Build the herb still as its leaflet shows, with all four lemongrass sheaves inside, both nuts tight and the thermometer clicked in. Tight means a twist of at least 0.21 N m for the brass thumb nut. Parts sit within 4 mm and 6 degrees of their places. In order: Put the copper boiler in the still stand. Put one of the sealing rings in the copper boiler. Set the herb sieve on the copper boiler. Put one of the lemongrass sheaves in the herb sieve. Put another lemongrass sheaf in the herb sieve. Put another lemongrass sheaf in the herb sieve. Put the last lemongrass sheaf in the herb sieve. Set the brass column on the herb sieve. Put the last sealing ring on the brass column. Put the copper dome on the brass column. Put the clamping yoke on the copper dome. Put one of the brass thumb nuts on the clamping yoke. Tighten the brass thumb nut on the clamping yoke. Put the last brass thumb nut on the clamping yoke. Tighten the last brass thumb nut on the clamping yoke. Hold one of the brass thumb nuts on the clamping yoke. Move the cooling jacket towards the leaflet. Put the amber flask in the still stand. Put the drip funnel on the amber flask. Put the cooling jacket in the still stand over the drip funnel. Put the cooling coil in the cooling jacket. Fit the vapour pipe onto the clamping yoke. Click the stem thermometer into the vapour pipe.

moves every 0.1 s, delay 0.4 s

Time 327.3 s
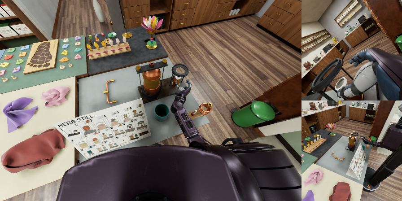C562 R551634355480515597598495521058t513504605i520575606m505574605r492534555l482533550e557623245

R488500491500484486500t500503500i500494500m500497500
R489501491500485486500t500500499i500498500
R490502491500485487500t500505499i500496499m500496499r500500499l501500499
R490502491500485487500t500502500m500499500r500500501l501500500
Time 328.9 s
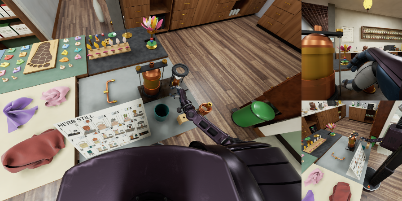C562 R532638338435553554522444580028t513519605i520559606m505559606r492534556l482532550e589606244

R488501492499485487500
R487501491499485487500
R487502491500485487500
R487502491500485486500
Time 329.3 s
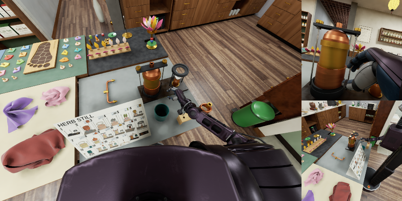C562 R527639335437566541493443582028t513519605i520559606m505559606r492534556l482532550e594600249

R487501491499485487500
R486501491499485487500
R486502491500484487500
R486502491500485487500
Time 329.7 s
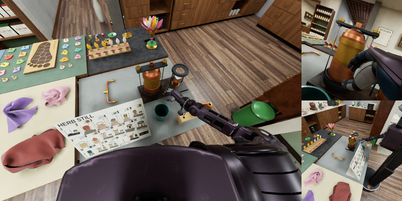C562 R523641330443578527465447577028t513519605i520559606m505559606r492534556l482532550e597596254

R487502491499485486500
R486502491499485486500
R486501491500485487500
R486502491500485487500
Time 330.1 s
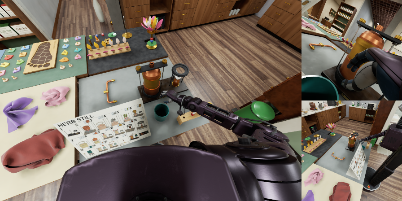C562 R519642327452586517443455569028t513519605i520559606m505559606r492534556l482532550e598593260

R486503490499485487500
R486502490499485487500
R486502491499485487500
R486503491500485487500
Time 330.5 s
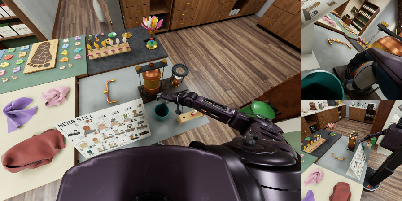C562 R513643322470595507420471552028t513519605i520559606m505559606r492534556l482532550e595592268

R486504491500485487500
R489508492500488489500
R491512493499491491500
R494509495499494495500
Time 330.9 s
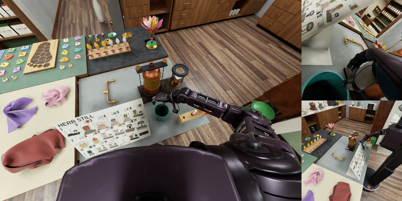C562 R509645319485599502408486535028t513519605i520559606m505559606r492534556l482532550e591593273

R497503498500498498500
hold
hold
R500508499
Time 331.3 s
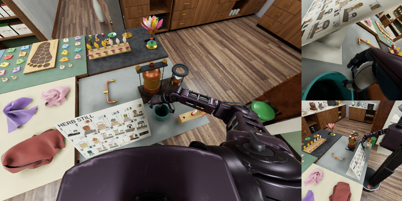C562 R506649316500600500402500520028t513519605i520559606m505559606r492534556l482532550e585594279

R500515498
R500515498
R499511499
R499506499
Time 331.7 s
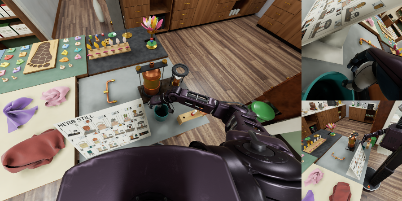C562 R505649316500600500402500519028t513519605i520559606m505559606r492534556l482532550e584595280

hold
hold
R499508500500499501500
R499515500
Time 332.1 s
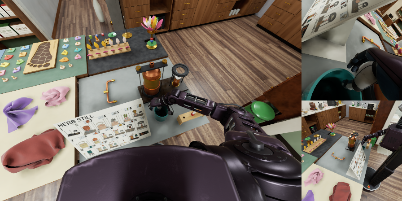C562 R506655315500600500402501519028t513519605i520559606m505559606r492534556l482532550e583597279

R498515499
R499511499501500500500
hold
hold
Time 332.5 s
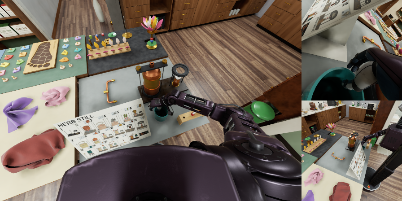C562 R506657315500600500402500518028t513519605i520559606m505559606r492534556l482532550e583597279

hold
Rt500507500i500494500m500494500
hold
Rt500507500i500494500m500494500
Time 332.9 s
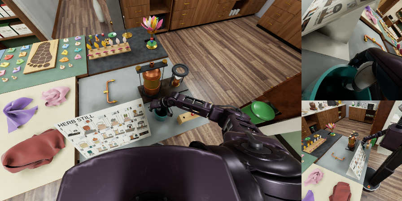C562 R506661315499600501402499518028t513519605i520559606m505559606r492534555l482532550e582599278

Rt500507500i500494500m500494500
Rt500506500i500494500m500494500
Rt500506499i500494499m500494499
Rt500507499i500493499m500494499
Ri500494500m500494500
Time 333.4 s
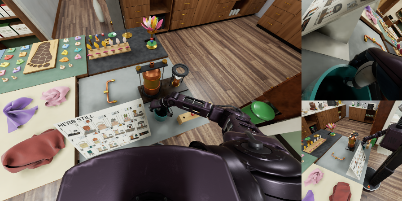C562 R506661315499600501402499518014t513526605i520553606m505553606r492534555l482532550e582599278

Rt500500499
Rt501513495i498495498m500495497r500500499l500501499
Rt503526487i497489494m499489492r500500498l500501498
Rt505535479i496485491m498485489r500500498l501500498
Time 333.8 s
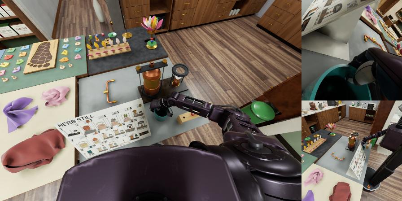C562 R506661315500600501402499518001t513532605i520545605m505546605r492534555l482532550e582599278

R499501499r500500498l501500498
Ri496484492m497484490r500500498l501500498
R499498500t506533480r500500498l500500498
R499494500r500500498l500500498
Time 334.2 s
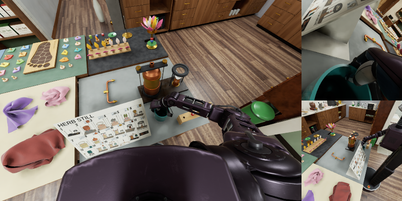C562 R506661315500600501402499518000t513534604i520544605m507544605r492534553l482533548e582599278

R498485500
R499472500t506533481i498483491r500500498l500500498
R499471500
R499482500
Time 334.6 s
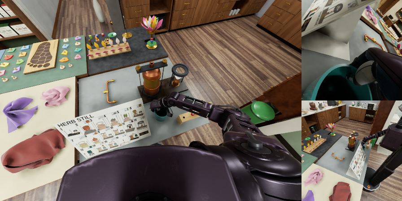C562 R506660315499600500402499518000t512535604i518544605m505544605r492534550l482533546e582598278

Rt506534480r499501499l500501499
hold
hold
R502476503
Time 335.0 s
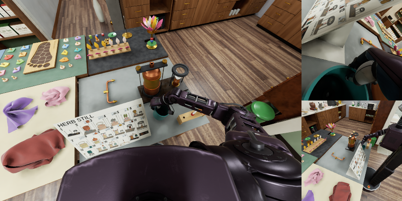C562 R505651315499600501402499518000t512534604i519544605m505544605r492534549l482533544e584596279

R504454508500501499500i497484492r500501499l500501500
R508445515499506499500
R511449521498512498500
R514453526498517498500
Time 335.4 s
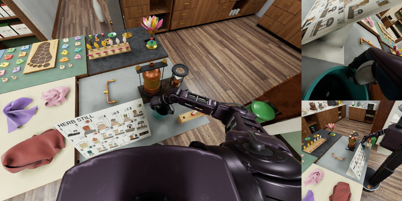C562 R506648316499600501402499518000t512534604i519544605m505544605r491535548l482534543e585594279

R516456530498519498500
R518459533498520498500
R519462534498520498500
R519463535497519497500
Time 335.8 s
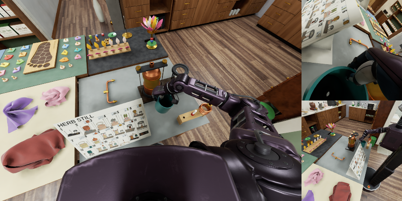C562 R511627324501600499406501533000t512534604i520544605m505544605r491536547l482535543e589585284

R519463535497519497500e501473515
R520467537498519498500e502466515
R523471540498520498500e501466514
R525478543498520497500e496473514
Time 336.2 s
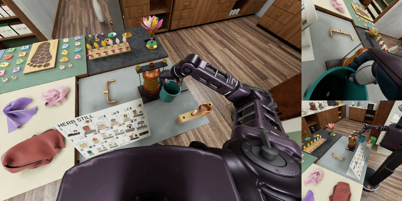C562 R518613336502600496417504556000t512534604i520544605m505544605r491536547l482535543e590580287

R525486544498520497500e490484514
R526495545499519497500e486492514
R526502546499519498500e483494515
R526509545498520498500
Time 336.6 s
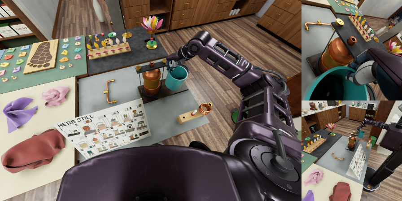C562 R529599355503599490439509579000t512534604i520544605m505544605r491536547l482535543e589565295

R526512544498520497500
R525514544499519497500
R523515542499518497500
R518517532499514497500
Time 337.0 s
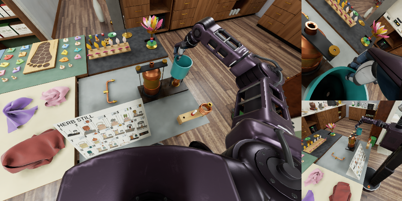C562 R539599372502599487460513591000t512534604i520544605m505544605r491536547l482535543e584562299

R512518522499510498500
R506511510500505498500
R501504502
R499500498501500499500
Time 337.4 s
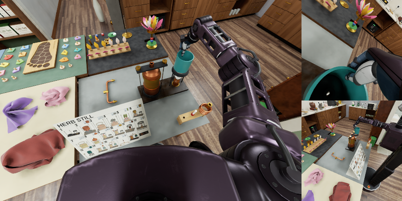C562 R550606391500599483488517598000t512534604i520544605m505544605r491536547l482535543e566560310

hold
hold
hold
hold
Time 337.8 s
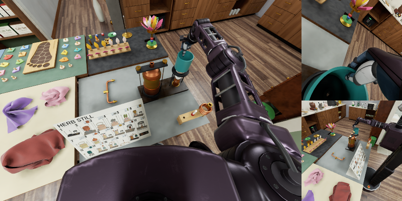C562 R552609394501599483493517598000t512534604i520544605m505544605r491536547l482535543e560560312

R498498497499500500500
R498498496
hold
hold
hold
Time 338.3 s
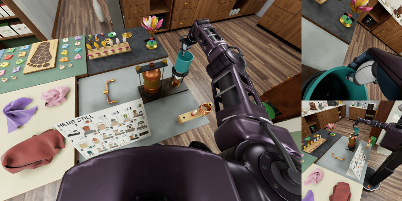C562 R552610394501599484493516598000t512534604i520544605m505544605r491536547l482535543e561560312

R499501498
R499505499499500499500
R499507499
R499507498
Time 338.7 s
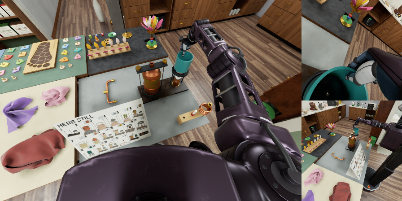C562 R552610394501599483493517598000t512534604i520544605m505544605r491536547l482535543e561560312

R499508497
R500507498
R499504498
hold
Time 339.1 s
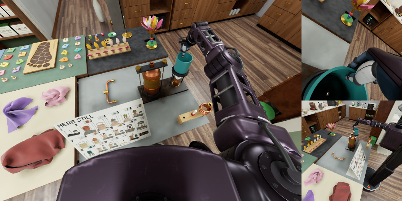C562 R552613394501598482493518598000t512534604i520544605m505544605r491536547l482535543e559561312

hold
hold
R499500498t504526487i497488494m499487493
Rt501509497i499496498m500495498
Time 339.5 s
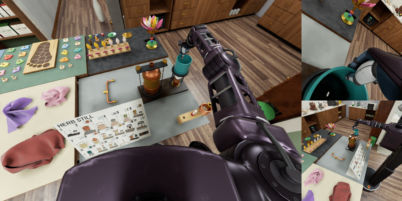C562 R552615394501598483493517598000t512534604i520544605m505544605r491536547l482535543e558562312

Rt500499500i500501500m500501500
Rt500497500i501503500m500503500
Rt500495500i500505500m500505500
Rt500485500i500515500m500516500r500500501l500500501
Rt500488500m500513500r500498505l500498505
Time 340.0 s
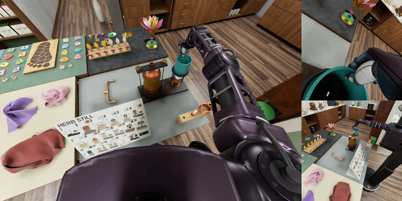C562 R552616394501598483493518598000t512533605i519545605m505545605r491536547l482535543e558562312

Ri500509500m500508500r500499504l500499504
Ri500502500l500500502
Rr500500502l501499502
Rl501499503
